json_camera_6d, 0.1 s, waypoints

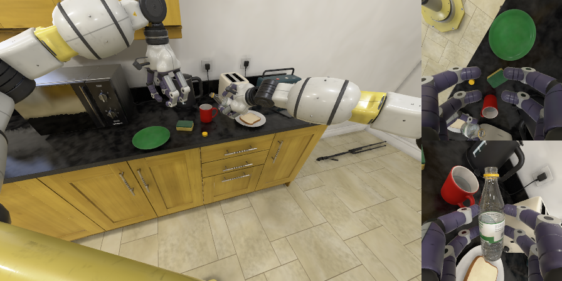R 97 -233 906, -40 -13 91, 33 -94 1, 51, tips 29 -38 234, 29 39 234, -29 38 234, -29 -39 234. L -195 -183 704, 0 75 66, -75 -43 50, 45, tips 29 36 211, 29 -35 211, -29 -35 211, -29 35 211. Camera 1449, 0 -76 -66
{"right": {"position": [0.097, -0.233, 0.906], "rotation": [-0.857, -0.302, -0.418, 0.328, -0.945, 0.010], "gripper": 0.051, "thumb": [0.029, -0.038, 0.234], "index": [0.029, 0.039, 0.234], "middle": [-0.029, 0.038, 0.234], "ring": [-0.029, -0.039, 0.234]}, "left": {"position": [-0.195, -0.183, 0.704], "rotation": [-0.665, 0.492, -0.563, -0.747, -0.434, 0.503], "gripper": 0.045, "thumb": [0.029, 0.036, 0.211], "index": [0.029, -0.035, 0.211], "middle": [-0.029, -0.035, 0.211], "ring": [-0.029, 0.035, 0.211]}}

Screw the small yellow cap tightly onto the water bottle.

{"right": {"position": [0.108, -0.242, 0.887], "rotation": [-0.576, -0.563, -0.593, 0.579, -0.793, 0.191], "gripper": 0.037, "thumb": [0.029, -0.018, 0.228], "index": [0.029, 0.011, 0.225], "middle": [-0.029, 0.010, 0.225], "ring": [-0.029, -0.011, 0.225]}, "left": {"position": [-0.139, -0.171, 0.734], "rotation": [-0.593, 0.528, -0.608, -0.805, -0.388, 0.448], "gripper": 0.045, "thumb": [0.029, 0.036, 0.210], "index": [0.029, -0.036, 0.211], "middle": [-0.029, -0.036, 0.211], "ring": [-0.029, 0.036, 0.210]}}
